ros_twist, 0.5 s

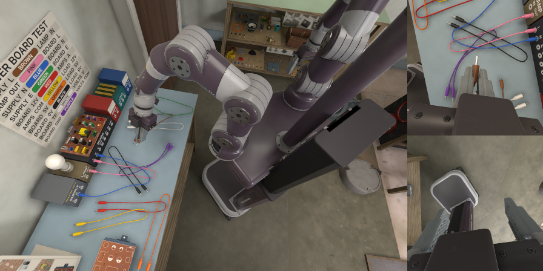R 189 -354 225, 0 0 -100, -35 -94 0, 94. L 295 433 184, -21 44 -87, 91 41 -1, 11. Base. Camera -104 428 872, 35 -27 -90, -56 -82 4

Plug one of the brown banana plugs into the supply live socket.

right_twist: {linear: {x: 0.000, y: 0.000, z: 0.000}, angular: {x: 0.00, y: 0.00, z: 0.00}}
right_gripper: {position: 0.094}
left_twist: {linear: {x: -0.067, y: 0.135, z: 0.027}, angular: {x: -0.16, y: -0.01, z: -0.68}}
left_gripper: {position: 0.000}
cmd_vel: {linear: {x: 0.000, y: 0.000}, angular: {z: 0.000}}
